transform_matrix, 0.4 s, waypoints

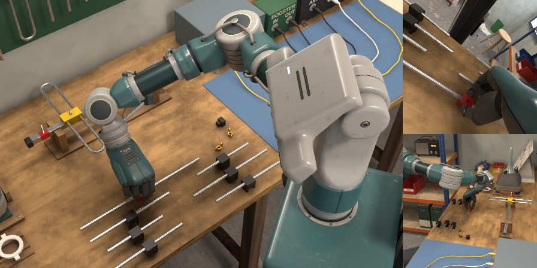R 443 -203 24, 1 0 -100, -83 56 -1, 7, tips 15 31 124, 15 63 125, 6 43 72, -10 40 63, -21 39 58. Base. Camera 71 468 1086, 21 -62 -76, -95 -32 0
matrix: -0.559 -0.829 0.008 0.443 -0.829 0.559 0.000 -0.203 -0.004 -0.007 -1.000 0.024; gripper: 0.007; thumb: 0.015 0.031 0.124; index: 0.015 0.063 0.125; middle: 0.006 0.043 0.072; ring: -0.010 0.040 0.063; little: -0.021 0.039 0.058
base: 0.000 0.000 0.000

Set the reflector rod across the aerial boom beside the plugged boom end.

matrix: -0.574 -0.819 0.006 0.442 -0.819 0.574 0.000 -0.203 -0.004 -0.005 -1.000 0.063; gripper: 0.000; thumb: 0.016 0.046 0.120; index: 0.017 0.048 0.120; middle: 0.006 0.044 0.067; ring: -0.010 0.040 0.059; little: -0.020 0.039 0.055
